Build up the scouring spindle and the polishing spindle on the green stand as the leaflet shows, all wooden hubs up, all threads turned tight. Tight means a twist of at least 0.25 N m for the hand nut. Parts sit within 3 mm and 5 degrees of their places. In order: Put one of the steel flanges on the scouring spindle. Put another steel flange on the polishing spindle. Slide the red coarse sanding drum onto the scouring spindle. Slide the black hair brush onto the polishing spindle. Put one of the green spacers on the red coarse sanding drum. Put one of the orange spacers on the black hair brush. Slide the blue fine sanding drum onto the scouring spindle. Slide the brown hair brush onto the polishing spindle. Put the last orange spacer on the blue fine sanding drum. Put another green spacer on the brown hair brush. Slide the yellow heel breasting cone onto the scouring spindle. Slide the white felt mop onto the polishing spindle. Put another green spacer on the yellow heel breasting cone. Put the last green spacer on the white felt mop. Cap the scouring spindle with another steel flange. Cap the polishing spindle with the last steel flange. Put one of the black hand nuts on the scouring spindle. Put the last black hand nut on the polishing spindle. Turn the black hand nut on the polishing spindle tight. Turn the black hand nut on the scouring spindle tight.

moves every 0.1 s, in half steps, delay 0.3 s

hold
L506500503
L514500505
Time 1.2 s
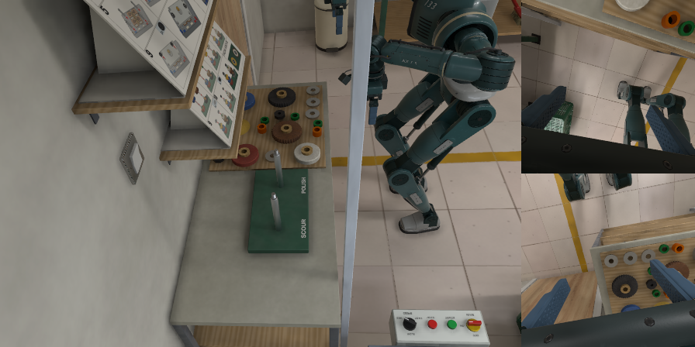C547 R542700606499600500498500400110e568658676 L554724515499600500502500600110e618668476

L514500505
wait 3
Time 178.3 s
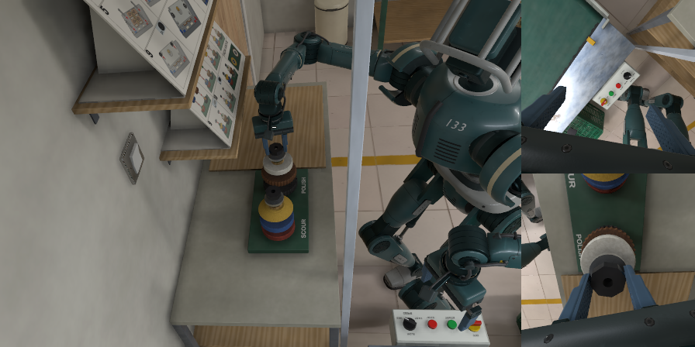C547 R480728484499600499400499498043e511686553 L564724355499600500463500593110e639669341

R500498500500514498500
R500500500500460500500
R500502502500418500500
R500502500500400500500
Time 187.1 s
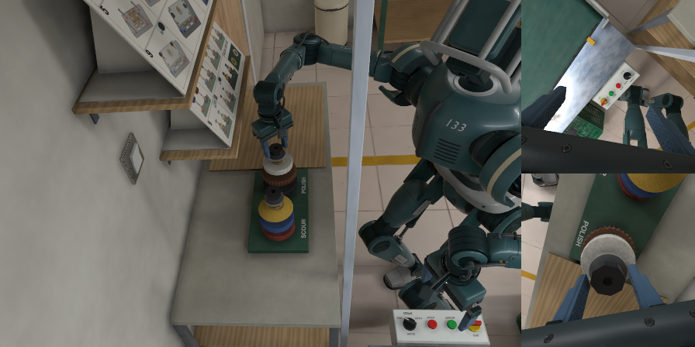C547 R480728484500600500421500439053e511686552 L564724355499600500463500593110e639669341

R500500500500398500500
R500500500500398500500e500498500
R500500500498398500500
R500500500498396500500
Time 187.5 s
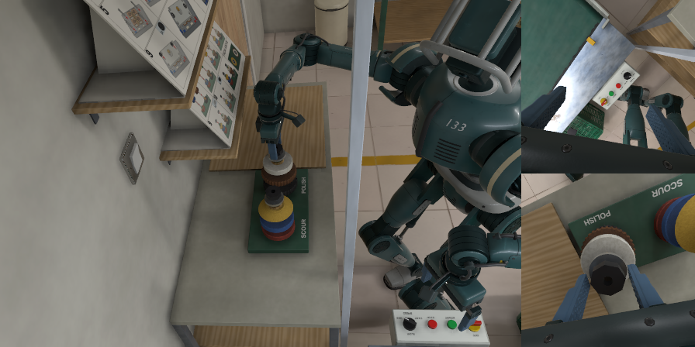C547 R480728484500600500487500401053e511687552 L564724355499600500463500593110e639669341

R500500502500404500460
R500500500500440500460
R500500500500486500460
R500500500500542500460
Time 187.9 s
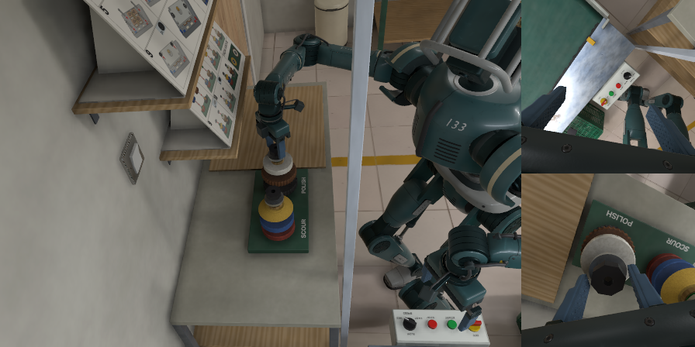C547 R480728484500600499560500420053e511688552 L564724355499600500463500593110e639669341

R500500500502584500490e502492502
R500500500502600500490
R500500500502602500490
R500500502502604500500
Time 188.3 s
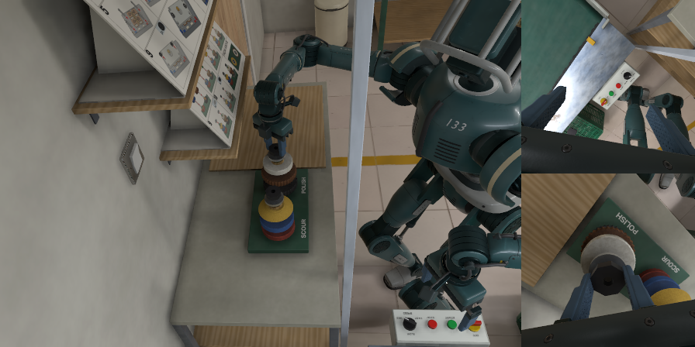C547 R480728484500600500570500429040e511688552 L564724355499600500463500593110e639669341

R500500502502604500500
R500500500502602500500
R500500500502602498500e500490498
R500500500502604498500
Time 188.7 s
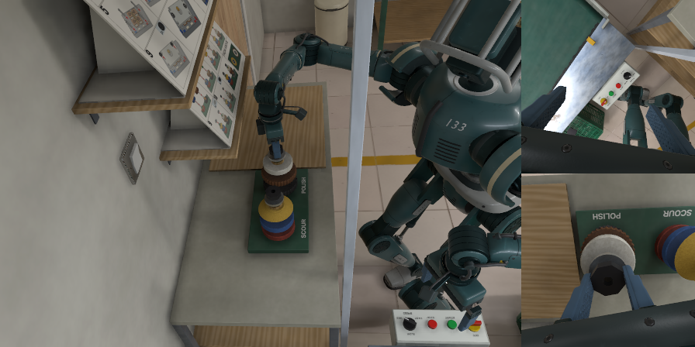C547 R480728484500600499501499400040e511687552 L564724355499600500463500593110e639669341

R500500502502604498500
R500500502502602498500
R500500502502602498500
R500500500502604498500
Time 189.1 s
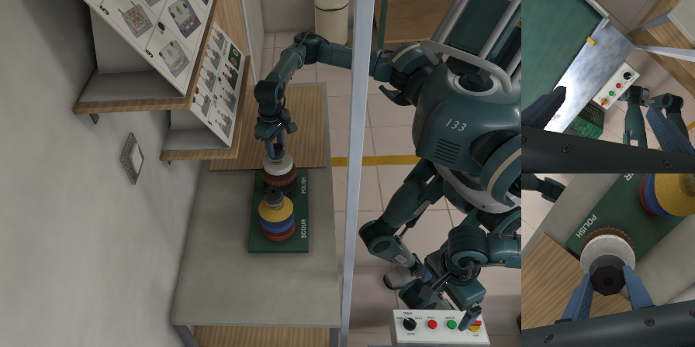C547 R480728484499600499431499428040e511686553 L564724355499600500463500593110e639669341

R500500500502604498500e499488494
R500500500502602498500
R500498502502596496500
R500498502502560496500
